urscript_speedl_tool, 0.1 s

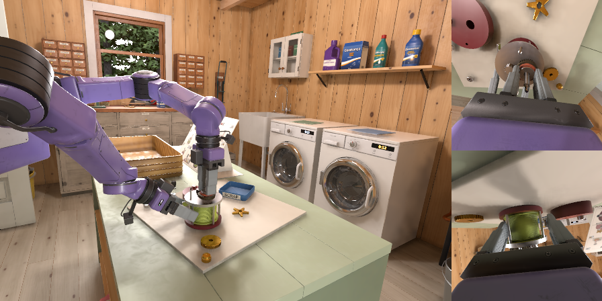R -102 342 681, 70 56 44, -53 0 85, 80. L -43 274 683, 0 100 0, 58 0 -81, 31. Base. Camera 394, 1 23 97, 100 -4 0

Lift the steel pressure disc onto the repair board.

speedl(in_tool([0.000, 0.000, 0.000, 0.00, 0.00, 0.00]), a=5) # right
rq_move(63) # right
speedl(in_tool([0.001, -0.001, -0.134, 0.00, 0.00, 0.00]), a=5) # left
rq_move(255) # left
set_base([0.000, 0.000, 0.00])
